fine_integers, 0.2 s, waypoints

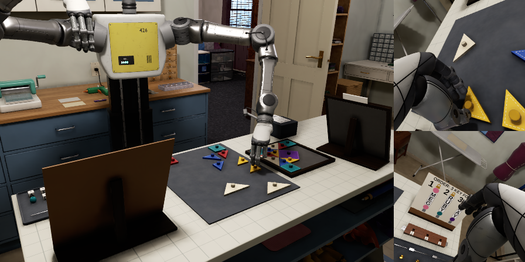R 531 -239 1318, 0 0 -100, 100 0 0, 104, tips 9 -10 133, 25 112 135, 7 113 135, -11 113 131. L 638 339 866, 0 0 -100, -77 64 0, 24, tips 15 -31 135, 26 -71 135, 7 -70 135, -11 -43 71. Base. Camera 1603 -327 1423, -86 37 -35, 39 92 0
53101,-23869,131815,-22198,-22208,21,10370,876,-996,13308,2489,11224,13492,652,11268,13535,-1138,11307,13135,63774,33941,86615,-13325,28425,30,2373,1526,-3071,13452,2581,-7084,13526,686,-7044,13524,-1100,-4326,7089,0,0,0

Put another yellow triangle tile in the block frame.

53106,-23877,131809,-22202,-22211,6,10370,877,-993,13308,2491,11222,13493,654,11266,13535,-1140,11305,13136,63777,33773,84900,-13372,28418,-14,816,1689,-3963,13454,2584,-6258,13532,685,-6211,13531,-1101,-4323,7046,-6,-18,-8
